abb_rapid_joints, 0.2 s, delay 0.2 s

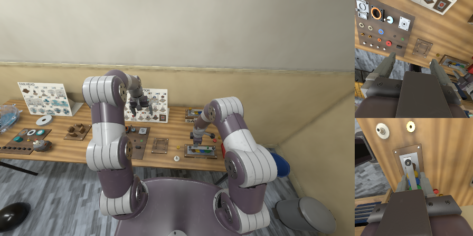R joints -16 31 35 92 1 21 -77, 425 -82 119, 1 1 -100, 100 3 1, 34. L joints 10 31 5 88 0 56 0, 503 268 305, 0 0 -100, 18 -98 0, 94. Torso joints 789. Base. Camera 20 8 861, 64 6 -77, 9 -100 0
T_ROB_R: MoveAbsJ [-16.1,31.3,34.7,92.0,1.3,20.9,-76.9], vmax, fine, tool0;
T_ROB_R: g_MoveTo 34.4;
T_ROB_L: MoveAbsJ [10.2,31.4,5.3,87.8,0.1,55.6,-0.1], vmax, fine, tool0;
T_ROB_L: g_MoveTo 94.0;
Set_torso [789.3];
Set_base [0.0,0.0,0.0];

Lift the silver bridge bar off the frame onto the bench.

T_ROB_R: MoveAbsJ [-4.7,32.0,37.7,93.8,0.7,15.9,-87.7], vmax, fine, tool0;
Set_base [0.1,0.0,0.0];
